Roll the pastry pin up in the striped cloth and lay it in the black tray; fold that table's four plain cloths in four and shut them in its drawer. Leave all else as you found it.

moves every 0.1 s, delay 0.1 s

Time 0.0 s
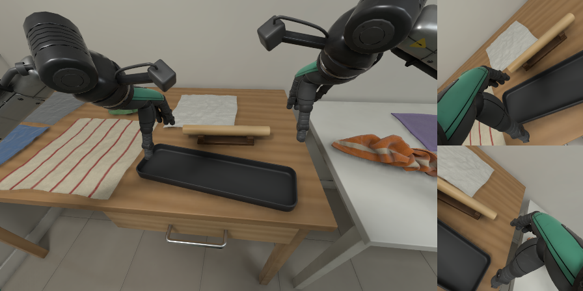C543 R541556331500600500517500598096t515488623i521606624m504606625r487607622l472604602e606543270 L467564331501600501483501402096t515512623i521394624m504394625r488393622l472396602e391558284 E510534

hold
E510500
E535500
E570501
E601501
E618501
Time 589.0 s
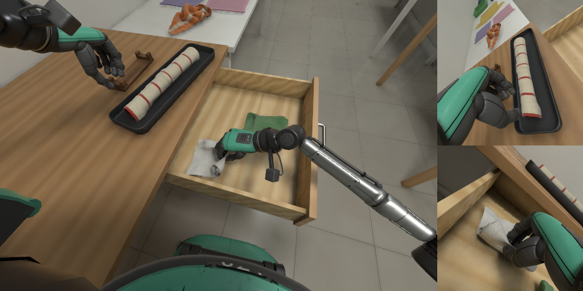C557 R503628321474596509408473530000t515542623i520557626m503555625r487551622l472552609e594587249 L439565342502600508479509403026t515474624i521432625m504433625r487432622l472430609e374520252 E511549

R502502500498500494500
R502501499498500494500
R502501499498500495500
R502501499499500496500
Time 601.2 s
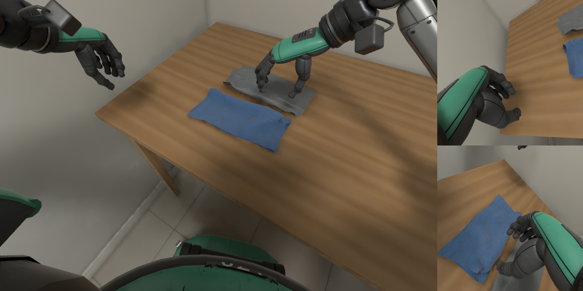C557 R531576338498600501408498540054t515512624i521581625m504582626r487582622l473584610e599563269 L439565342502600508479509403026t515474624i521432625m504433625r487432622l472430609e374520252 E511549

R469514503500509500500
R472516503500508500500
R476519503500506499500
R482521502500504499500
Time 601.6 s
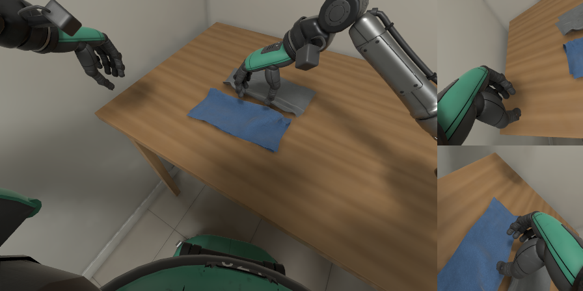C557 R519583340499600500414499550054t515512624i521581625m504582626r487582622l473584610e593566272 L439565342502600508479509403026t515474624i521432625m504433625r487432622l472430609e374520252 E511549

R488521501501503500500
R493518501
R496513500
R498506500
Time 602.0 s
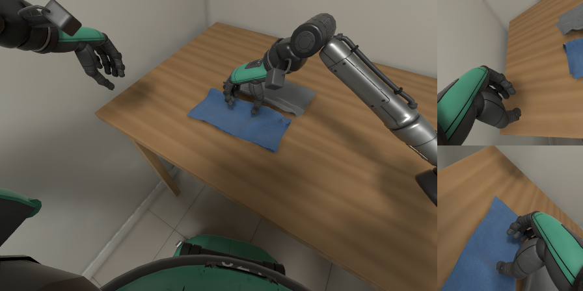C557 R514591340500600501416499554054t515512624i521581625m504582626r487582622l473584610e591569271 L439565342502600508479509403026t515474624i521432625m504433625r487432622l472430609e374520252 E511549

hold
hold
R500500500
hold
R500503500
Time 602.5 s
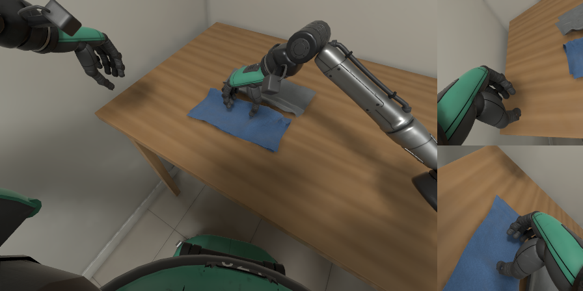C557 R514592340499600501416499554054t515512624i521581625m504582626r487582622l473584610e591569271 L439565342502600508479509403026t515474624i521432625m504433625r487432622l472430609e374520252 E511549

R500506500499501500500
R500510500
R500511499
R501511499
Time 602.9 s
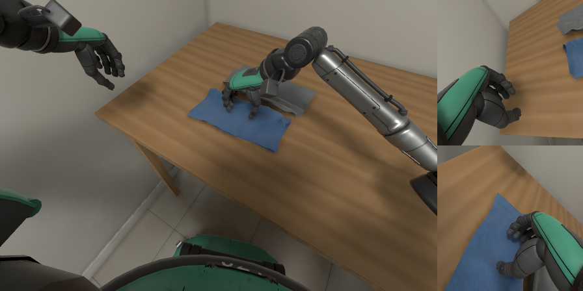C557 R514596340499600500416500554054t515512624i521581625m504582626r487582622l473584610e591571271 L439565342502600508479509403026t515474624i521432625m504433625r487432622l472430609e374520252 E511549

R501509500
hold
hold
hold
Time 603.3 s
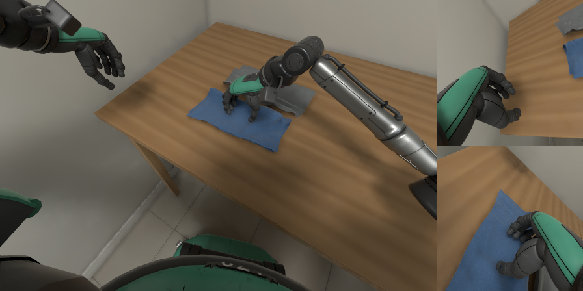C557 R514598340499600500416500554054t515512624i521581625m504582626r487582622l473584610e591572270 L439565342502600508479509403026t515474624i521432625m504433625r487432622l472430609e374520252 E511549

R500501499
R500502499
R500503500
R500504500
R500504500
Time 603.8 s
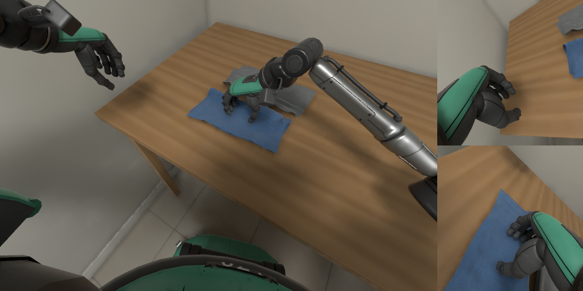C557 R514599340499600500416499554054t515512624i521581625m504582626r487582622l473584610e591572270 L439565342502600508479509403026t515474624i521432625m504433625r487432622l472430609e374520252 E511549

R500504500
R500503500
R500504500
hold
hold
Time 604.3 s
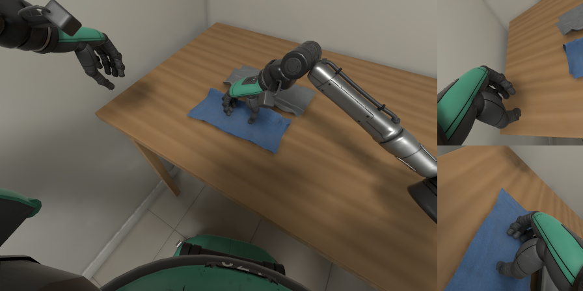C557 R514600341499600500416499554055t515512624i521581625m504581625r487582622l473584610e591572270 L439565343502600508479509403026t515474624i521432625m504433625r487432622l472430609e374520252 E511549

hold
hold
Rt500501500
Ri500501500
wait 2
Rt500507500i500494500m500495500r500494500l500496500
Rt500512500i500489500m500489500r500489500l500491500
Rt500512500i500488500m500488500r500487499l500490499
R501504500500500501500t500511500i500488500m500488500r500488499l500491499
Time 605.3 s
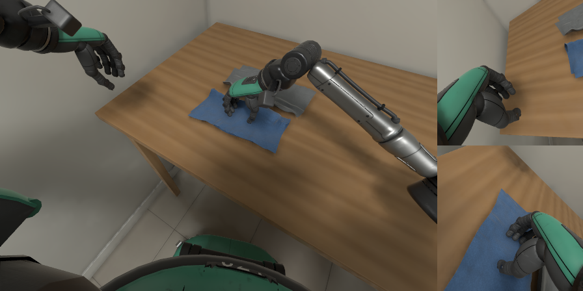C557 R514600341500600500416500554039t514518625i521572626m504572625r487572622l473575609e591572270 L439565343502600508479509403026t515474624i521432625m504433625r487432622l472430609e374520252 E511549

Rt501511500i500495500m500495500r500494500l500491500
Rt501510500i500495500m500495500r500496500l500495500
Rt501509498i500494499m500497499r500494500l500492500
R499504500t502518495i499488497m500493498r500493500l500492500
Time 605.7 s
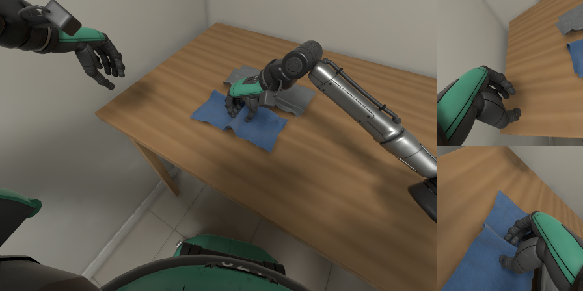C557 R514600341499600500416499554023t515526625i521564625m504565625r487563622l473566609e591572270 L439565343502600509479509403026t515474624i521432625m504433625r487432622l472430609e374520252 E511549

Rt503524492i499485496m500492498r501494500l500493500
Rt502518494i500489497
Rt501508498m500496500r500497500l500497500
R501502499t500502500i500496499r500496500l500496500
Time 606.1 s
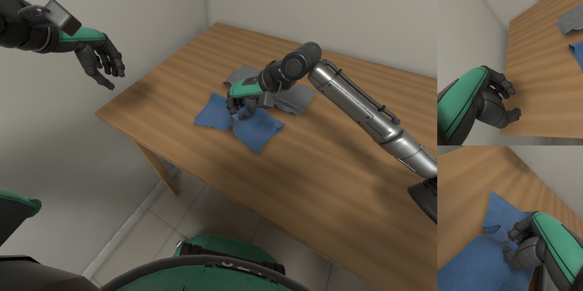C557 R514600340499600500416499554001t516540621i521555624m504558624r488557622l473559609e591573269 L439565342502600508479509403026t515474624i521432625m504433625r487432622l472430609e374520252 E511549

R500503500t499499501i500498500r500496500
R500504500t499497501m500499500r500496500l500497500
Rt499496502i500499501m500499501l500498500
Rt499496501i500500501m500500501
Ri500501501l500498500
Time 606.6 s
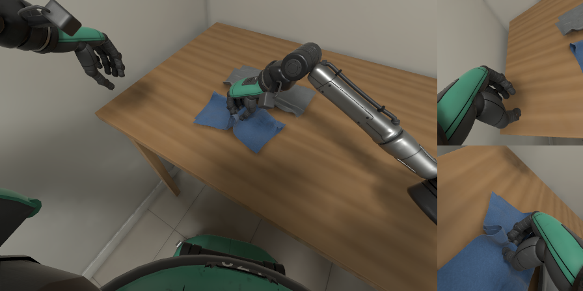C557 R513600341498600501416498554003t516537623i521554624m504556624r487552622l473554609e591573269 L439565343502600508479509403026t515474624i521432625m504433625r487432622l472430609e374520252 E511549

Rt500497501r500498500
hold
Rt500497502
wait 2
Rt500497501i500500501m500499501l499499500
R501504499t500504499i500496499m500497500r500499500
R501503499t501512495i500492497m500495498l500498500
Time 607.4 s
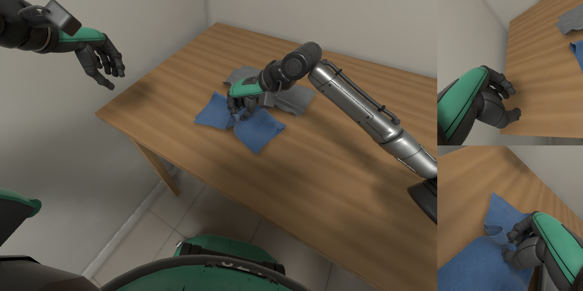C557 R513600341498600501416498554003t515537623i521554625m504556625r487551622l472553609e591573269 L439565343502600508479509403026t515474624i521432625m504433625r487432622l472430609e374520252 E511549

R501502500t502522491i499487495m500492497r500498500
R501502500
hold
Rt503521491i499487495m501493497r500498499l500498500
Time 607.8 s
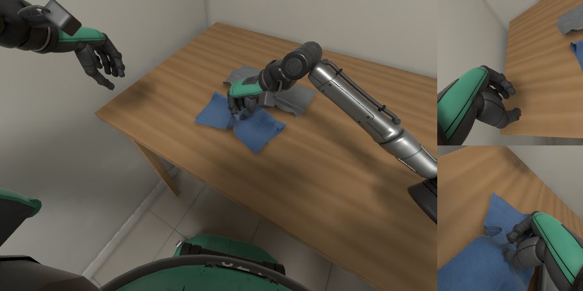C557 R514600340498600501416498554000t515538623i520553625m504553625r487549622l473551609e591573269 L439565343502600508479509403026t515474624i521432625m504433625r487432622l472430609e374520252 E511549

R501501500t503522491
Ri499486494
R501502500r500499500
Rm500492497
Ri501485494
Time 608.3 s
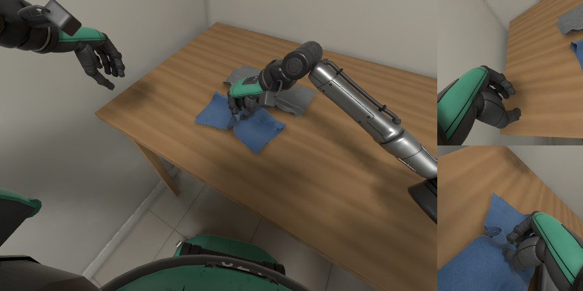C557 R514600340498600500416498554000t514538623i519553625m504553625r487548622l473549609e591573269 L439565342502600508479509403026t515474624i521432625m504433625r487432622l472430609e374520252 E511549

Rt503523491
hold
hold
Rt502524490i497485494m501492496
R500500500
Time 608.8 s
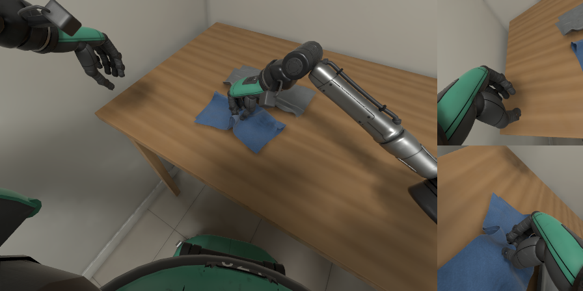C557 R514600340498600501416498554000t516538624i522552626m503553626r487547622l473549609e591573269 L439565342502600508479509403026t515474624i521432625m504433625r487432622l472430609e374520252 E511549

hold
R500499500i501483493
R500497500m501491496
R500494500500500499500
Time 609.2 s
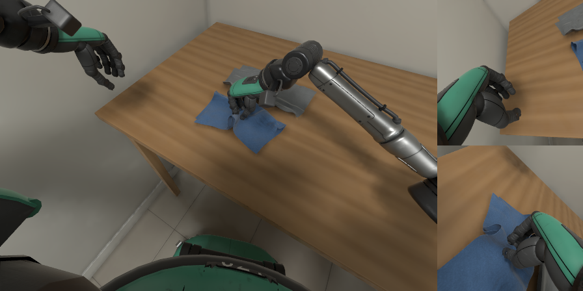C557 R514599340499600500416499554000t515539624i521553626m503553626r487547622l473549609e591572269 L439565342502600508479509403026t515474624i521432625m504433625r487432622l472430609e374520252 E511549

R500491500
R499491500
R499492500
R500494500
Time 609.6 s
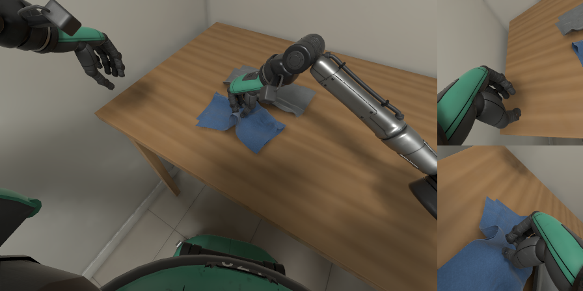C557 R514596340500600500416500554000t516539624i523552626m503553626r487547622l473549609e591571270 L439565342502600508479509403026t515474624i521432625m504433625r487432622l472430609e374520252 E511549

hold
hold
R500499500
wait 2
R500498499
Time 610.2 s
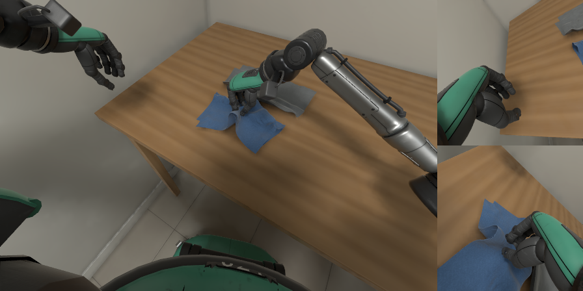C557 R514595340500600500416499554000t516539624i523552626m503553626r487547622l473549609e591571271 L439565342502600508479509403026t515474624i521432625m504433625r487432622l472430609e374520252 E511549

R500496499
R500493500
R500490500
R500487500
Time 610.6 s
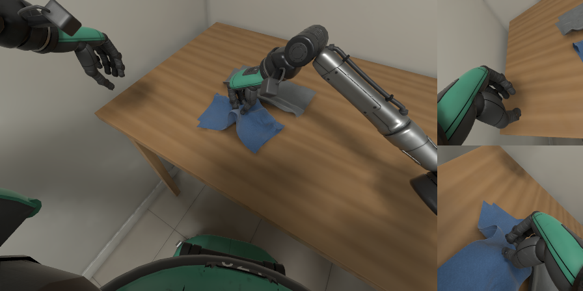C557 R514592340500600500416499554000t516539624i523552626m503553626r487547622l473549609e591570271 L439565342502600508479509403026t515474624i521432625m504433625r487432622l472430609e374520252 E511549

R500485500
R500482500
R500481500
R500480500
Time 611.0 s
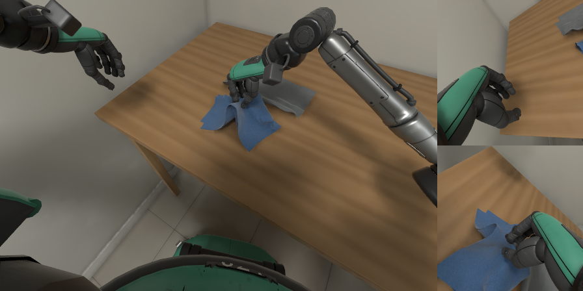C557 R513585340499600500416499554000t516539624i523552626m503553626r487547622l473549609e590567273 L439565342502600508479509403026t515474624i521432625m504433625r487432622l472430609e374520252 E511549

R500480500
R500480499
R500481499
R500480500
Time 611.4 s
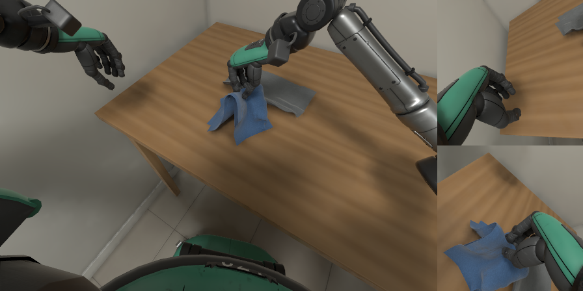C557 R514577340500600500416499554000t516539624i523552626m503553626r487547622l473549609e590564275 L439565342502600508479509403026t515474624i521432625m504433625r487432622l472430609e374520252 E511549

R500480500
R500480500500499501500
R500481500
R500481500
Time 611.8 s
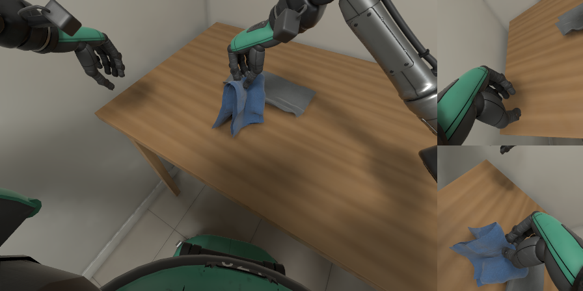C557 R514569340499600500415499553000t516539624i523552626m503553626r487547622l473549609e589560278 L439565342502600508479509403026t515474624i521432625m504433625r487432622l472430609e374520252 E511549

R500482500
R500484500
R500487500
R500490500
